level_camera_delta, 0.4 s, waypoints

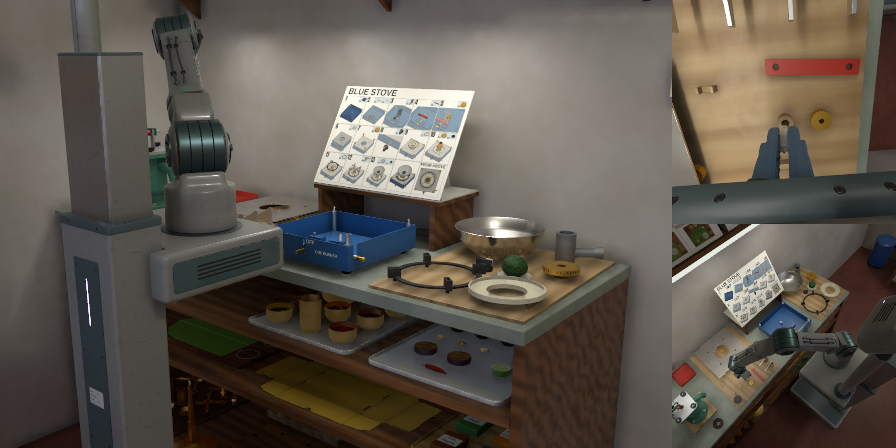R -370 441 2039, 0 100 -1, -65 0 -76, 8. Base. Camera 508, 0 23 97, 100 0 0

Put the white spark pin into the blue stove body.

R608433441500500500493 B500500500
